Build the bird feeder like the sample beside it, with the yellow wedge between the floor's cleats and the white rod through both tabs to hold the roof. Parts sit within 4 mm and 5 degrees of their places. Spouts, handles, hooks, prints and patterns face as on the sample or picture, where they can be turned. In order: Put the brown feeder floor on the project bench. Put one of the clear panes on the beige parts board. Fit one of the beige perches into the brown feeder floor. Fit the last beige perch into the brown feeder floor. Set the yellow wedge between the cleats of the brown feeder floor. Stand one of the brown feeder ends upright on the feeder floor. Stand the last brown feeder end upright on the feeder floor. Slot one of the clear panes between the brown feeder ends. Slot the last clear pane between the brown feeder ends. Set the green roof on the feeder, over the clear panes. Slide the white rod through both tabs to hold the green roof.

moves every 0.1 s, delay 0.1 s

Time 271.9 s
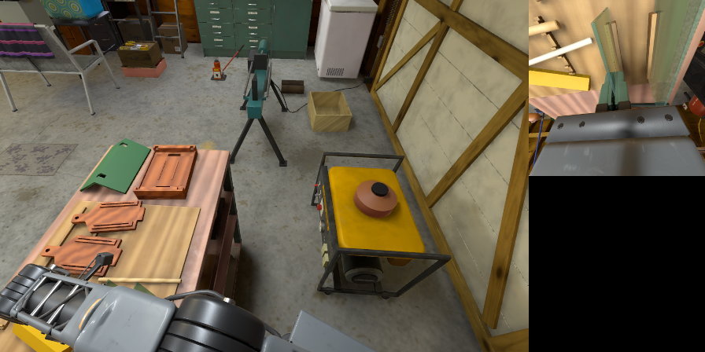C548 R410652279500600501600500493002e487576256 E528548

hold
hold
hold
R500500500500500500520
hold
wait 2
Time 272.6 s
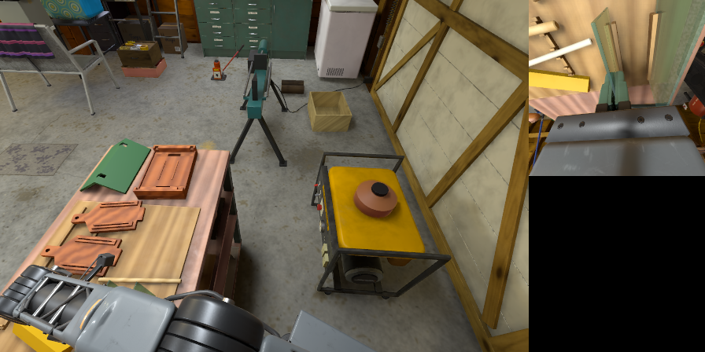C548 R410653279501600500600500493002e487577256 E528548

hold
R501500500
hold
hold
R500499500500500500508
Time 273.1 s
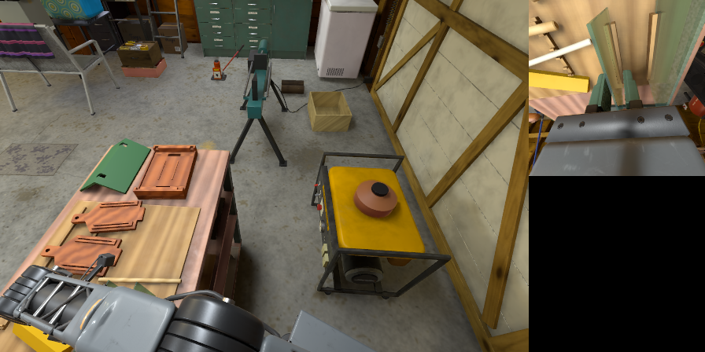C548 R410653279501600500600500493022e487577256 E528548

R499494499
R498486498
R500472499
R504461502
R512453509
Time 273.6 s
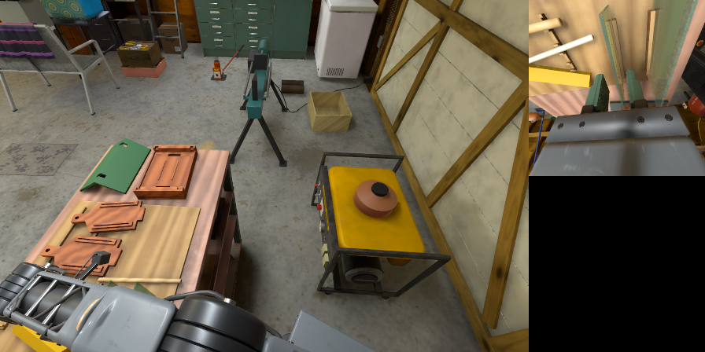C548 R410647279501600500600499493030e488575256 E528548

R521452516500499499500
R528457524
R532464529500500500500
R534470535500501501500
R536474538500502501500
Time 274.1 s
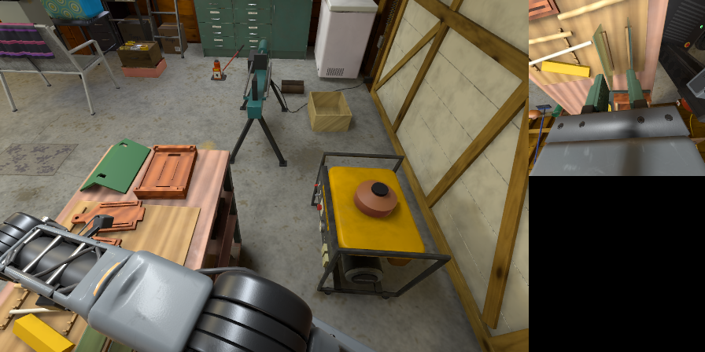C548 R421624288501600501600499493030e499562258 E528548

R537478538500502501500
R537481538501502502500
R539483538501503502500
R540485538501503502500
R542486537501503502500
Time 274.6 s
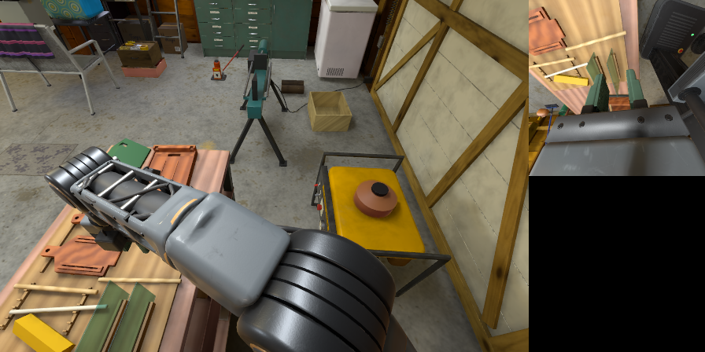C548 R441613308497600501599503489030e513553262 E528548

R544487535502503502500
R546488533502503502500
R546490532502503502500
R548491530503503502500
R550492528503504502500
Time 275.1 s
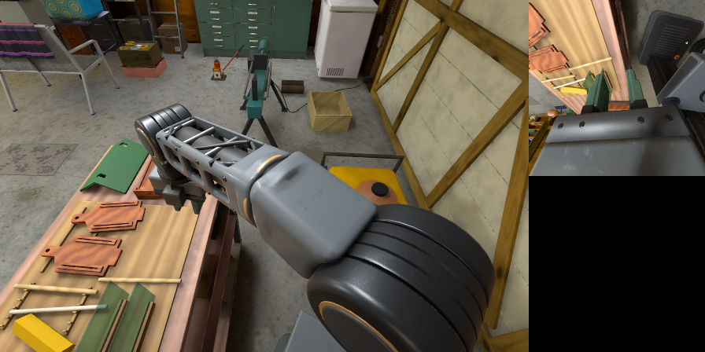C548 R464606326493600504598508484030e526547264 E528548

R551492525503504502500
R551493524503504501500
R553494521504504501500
R554494519504504501500
R555495516504504501500
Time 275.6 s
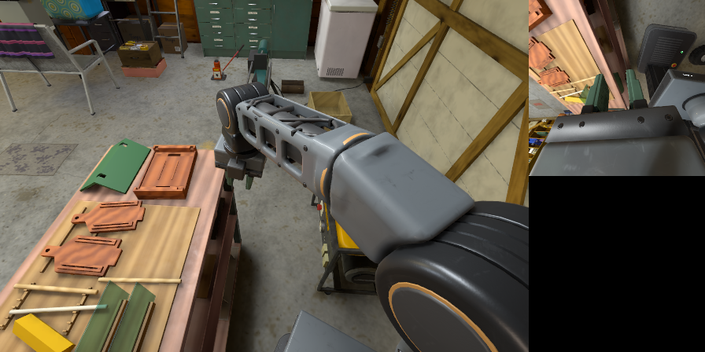C548 R491603339490599510597512478030e538543262 E528548

R556496513504504500500
R556496510505504500500
R557496507505505500500
R558497505505505499500
R558497502505505499500
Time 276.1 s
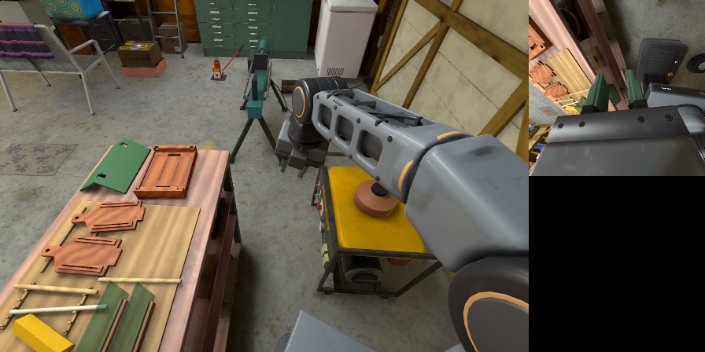C548 R521601345489598519595516472030e547540256 E528548

R558498499505505499500
R558498496505505498500
R557499492504505497500
R557499489504506497500
R556499486505506497500
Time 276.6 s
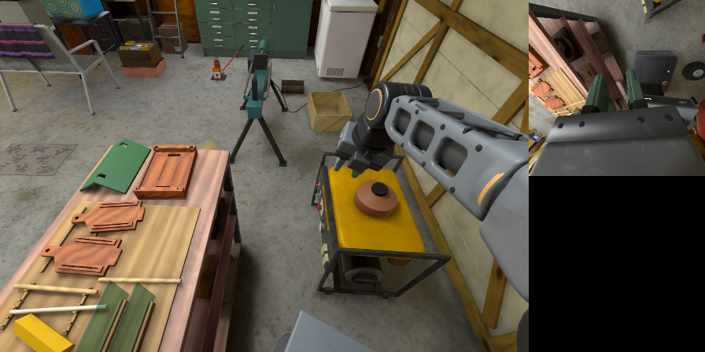C548 R551600344493596528592517465030e552539247 E528548

R555500483505506496500
R554501480505506495500
R554501477504506495500
R552501474504506495500
R550501471504507494500
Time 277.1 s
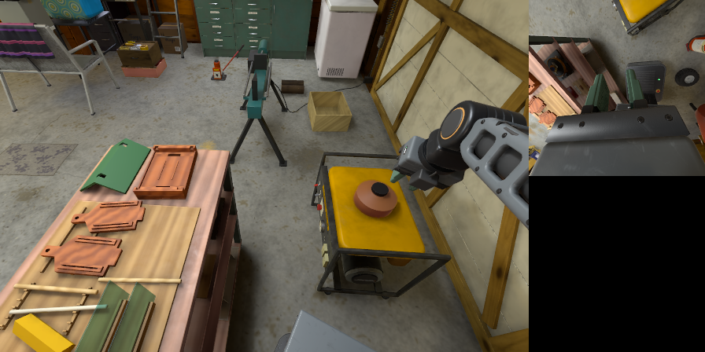C548 R580600335503593536589514457030e552538238 E528548

R548502467503507493500
R547502464502507493500
R544503462502508493500
R542503460502508492500
R536503461501507493500
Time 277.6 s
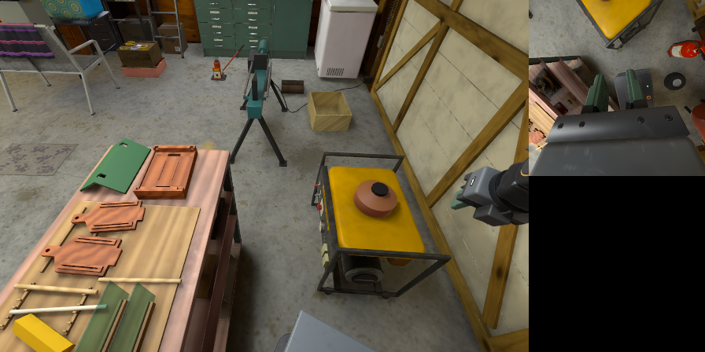C548 R605601317517590541584508447030e547538231 E528548

R530503464500506494500
R521502473500505495500
R513502482500504496500
R506501492
hold
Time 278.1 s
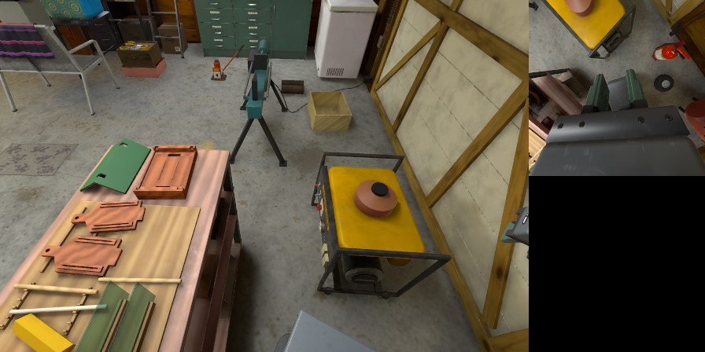C548 R619602301530587540579501439030e541539228 E528548

hold
hold
B498500504
B493500515
B486500532
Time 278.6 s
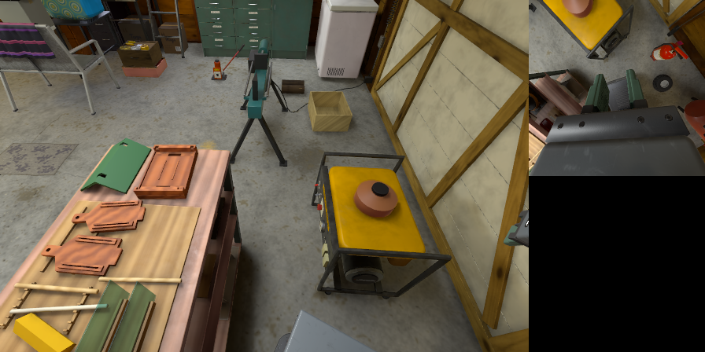C548 R619603300531587539579500438030e541539228 E528548

R499499499 B479499550
B474498563
R499499500 B471498571
B469498574
B469497573
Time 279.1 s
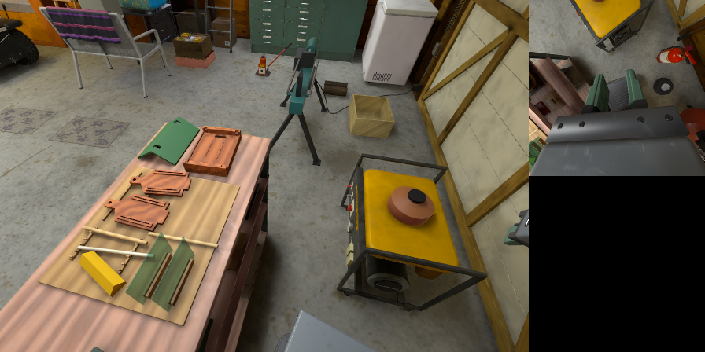C548 R619602300531587539579500438030e542539230 E528548

B471498568
B476498556
B481499542
B488499527
R501501500 B494499509
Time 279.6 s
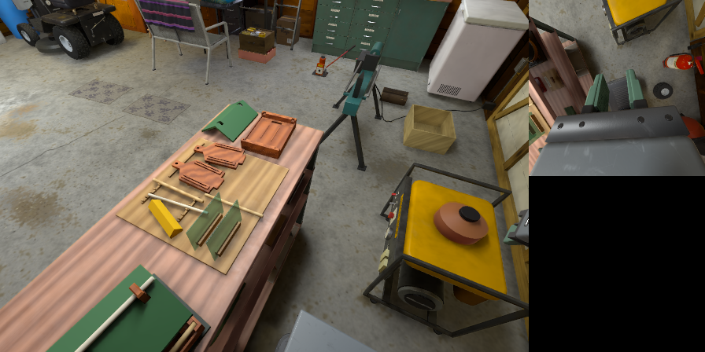C548 R619602300531587539579500438030e541539229 E528548

R502501500 B492499499
B482499496
B469499496
B459500495
B450500493
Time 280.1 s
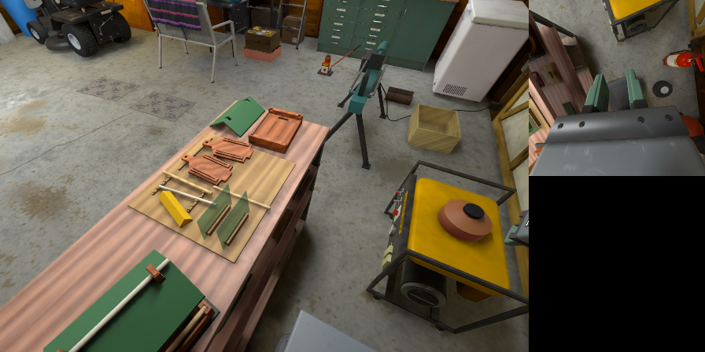C548 R619602300531587539579500438030e542539230 E528548

B442500494
B436500495
B433500494
B432500494
B434500495
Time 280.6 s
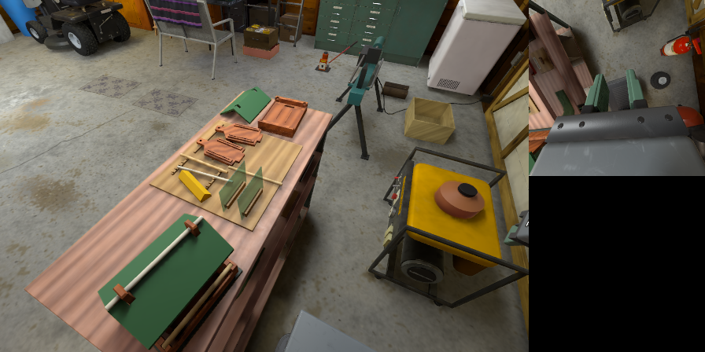C548 R619602300531587539579500438030e543539231 E528548

B437500494
B443500495
B451500496
B461500497
B471500497
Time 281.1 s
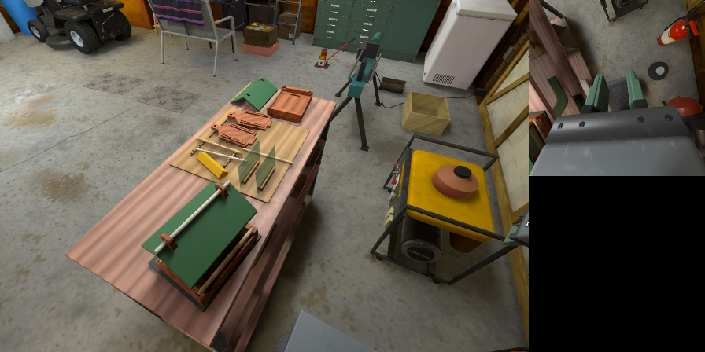C548 R619602300531587539579500438030e542539230 E528548

B483500498
B494500498
B497500495
B494500488
B488500478
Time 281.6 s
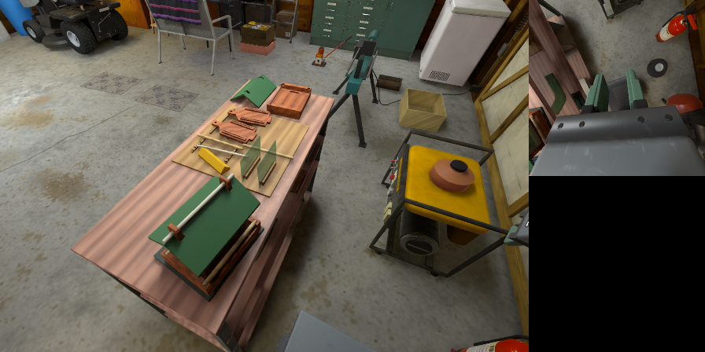C548 R619603300531587539579500438030e541539228 E528548

B484500468
B479501459
R500500499 B476501451
B472501444
B469502438
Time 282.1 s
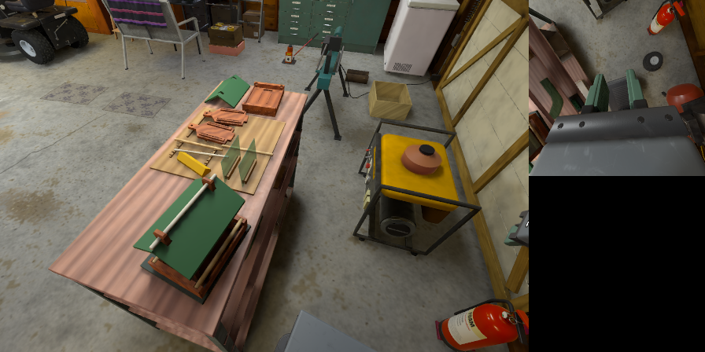C548 R619602300531587539579500438030e542539229 E528548

B466502430
R501499499 B463503426
B460503422
B459503418
B458504416
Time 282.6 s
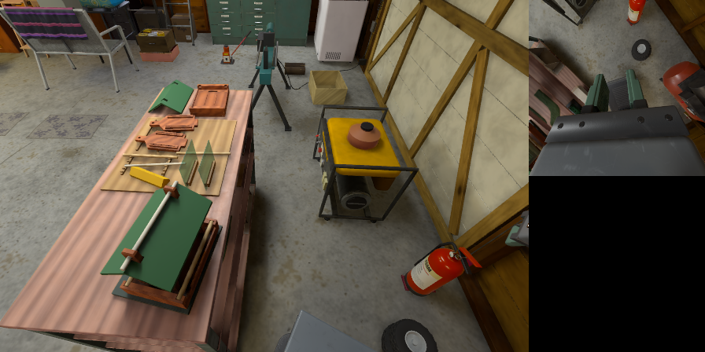C548 R619602300531587539579500438030e542539230 E528548

B457504415
B456504415
B457504417
B457504416
B458504419
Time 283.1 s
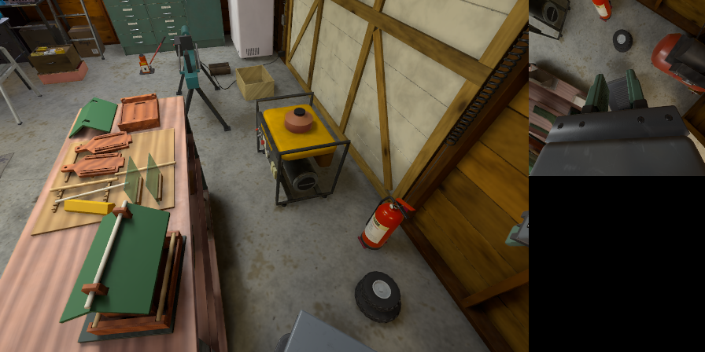C548 R619602300531587539579500438030e542539230 E528548

B459504422
B462503427
B464503432
B466503436
B469503441
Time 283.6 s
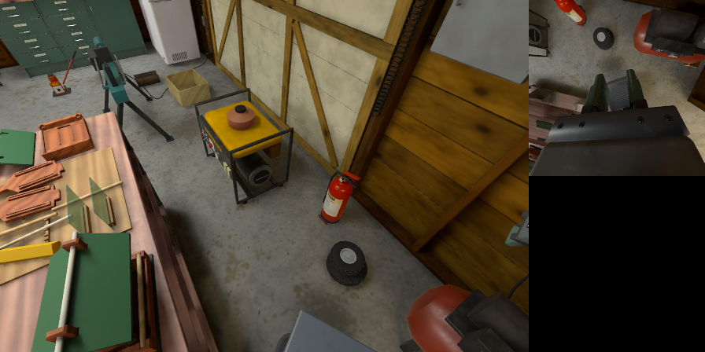C548 R619602300531587539579500438030e542539230 E528548

B473502449
B477502457
R499500501 B481502464
B485501471
B490501480
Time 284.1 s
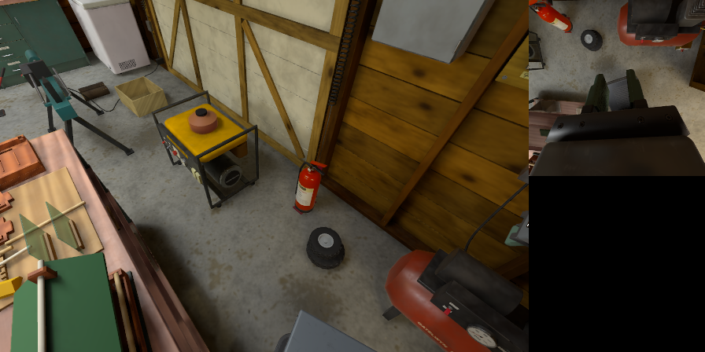C548 R619602300531587539579500438030e541539229 E528548

B494501487
R500501501 B497501492
B494501494
B487501493
B477501490
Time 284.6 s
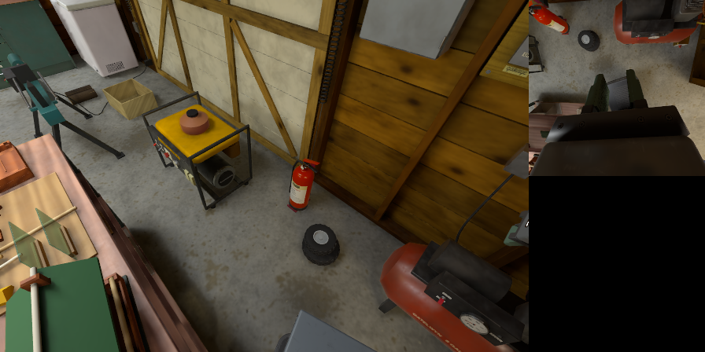C548 R619603300531587539579500438030e541539228 E528548

B468501491
B460501490
B453501488
B447501484
B441501482
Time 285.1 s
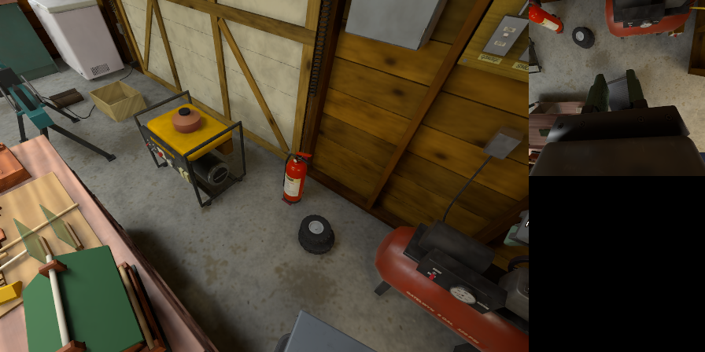C548 R619602300531587539579500438030e542539230 E528548

B436501479
B432501478
B429501476
B427501474
B428501473
